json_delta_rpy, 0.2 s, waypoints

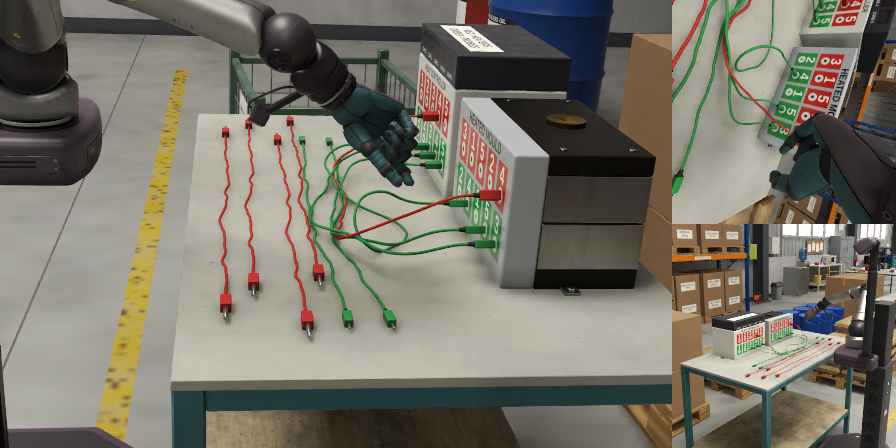R 602 -355 164, 52 -53 -67, 53 81 -23, 14, tips 15 26 124, 15 68 126, 6 43 74, -10 41 66, -21 39 60. Base. Camera 357 -1601 574, 12 93 -36, 99 -11 5

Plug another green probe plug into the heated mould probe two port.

{"arm": {"position": {"x": -21.9, "y": -27.6, "z": -13.3}, "rotation": {"roll": 2.0, "pitch": -2.2, "yaw": -12.0}, "thumb": {"thumb_x": -0.1, "thumb_y": 0.2, "thumb_z": 0.0}, "index": {"index_x": 0.0, "index_y": -0.2, "index_z": -0.3}, "middle": {"middle_x": -0.1, "middle_y": 0.1, "middle_z": 0.2}, "little": {"little_x": 0.4, "little_y": 0.5, "little_z": -0.3}}, "base": {"forward": 0.1, "left": -0.1, "turn_left": 0.0}}
